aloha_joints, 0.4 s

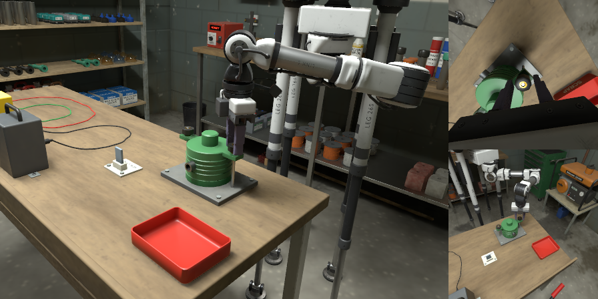R joints -38 94 78 112 81 99 156, 667 -142 125, 0 0 -100, 78 62 0, 42. Torso joints 619. Base. Camera 1417 101 455, -86 -31 -40, -36 93 5
[-0.659, 1.649, 1.365, 1.953, 1.416, 1.731, 2.724, 0.38, 0.619, 0.000, 0.000, 0.000]

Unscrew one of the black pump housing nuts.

[-0.659, 1.648, 1.366, 1.952, 1.417, 1.730, 2.726, 0.19, 0.619, 0.000, 0.000, 0.000]
